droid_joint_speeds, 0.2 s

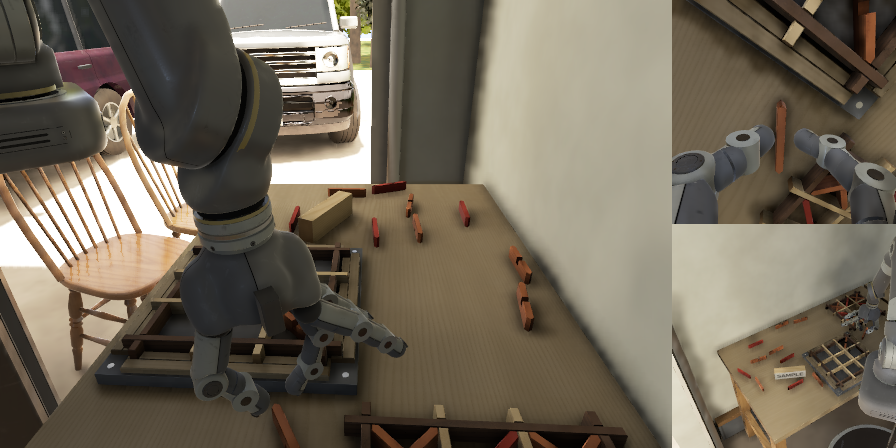R joints 82 41 9 115 -10 27 -71, 211 -469 68, 8 -1 -100, 99 -15 8, 17, tips 0 -21 176, 30 119 162, 0 19 178, -30 124 157. Torso joints 880. Base. Camera 92 -755 396, 51 74 -44, 82 -58 -3

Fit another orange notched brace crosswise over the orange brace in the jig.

[0.01, 0.09, -0.01, -0.07, -0.01, -0.02, -0.01, 0.90, 0.000, 0.004, -0.005, 0.000, 0.007, -0.007, 0.000, 0.000, 0.000, 0.000, 0.000, 0.000, 0.000, 0.000, 0.000, 0.00]
